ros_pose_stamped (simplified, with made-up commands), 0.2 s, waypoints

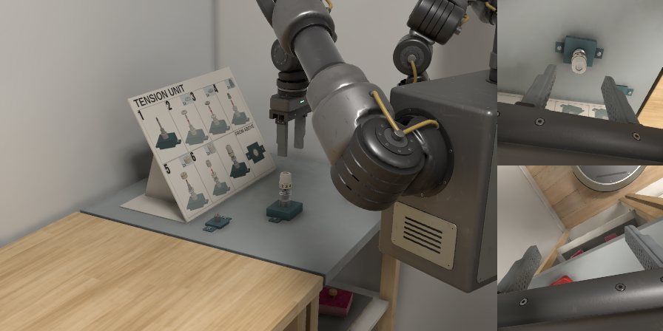R 306 -124 191, -10 -10 -99, -10 99 -9, 110. L 573 -13 163, 0 0 -100, -33 95 0, 60. Camera -559 951 637, 76 -57 -33, -60 -80 1
right_pose: {position: {x: 0.3058, y: -0.1244, z: 0.1911}, orientation: {x: 0.047, y: -0.996, z: 0.050, w: 0.054}}
right_gripper: {position: 0.1100}
left_pose: {position: {x: 0.5730, y: -0.0128, z: 0.1633}, orientation: {x: -0.166, y: 0.986, z: 0.000, w: 0.001}}
left_gripper: {position: 0.0596}

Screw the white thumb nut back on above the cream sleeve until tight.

right_pose: {position: {x: 0.3059, y: -0.1244, z: 0.1911}, orientation: {x: 0.047, y: -0.996, z: 0.050, w: 0.054}}
left_pose: {position: {x: 0.5517, y: -0.0217, z: 0.1831}, orientation: {x: -0.166, y: 0.986, z: 0.000, w: 0.000}}
